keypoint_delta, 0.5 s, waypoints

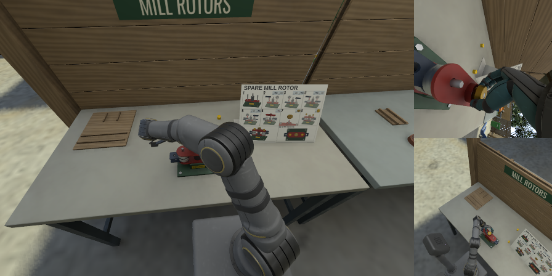R -47 528 421, 59 77 -25, 39 1 92, 31, tips 14 17 104, 18 60 105, 4 62 105. Base. Head -6 49. Camera 669, 0 75 66, 100 0 0

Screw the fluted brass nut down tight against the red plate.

R505501506497499499493499469t505534486i499478493m500487496 B500500500 E499500
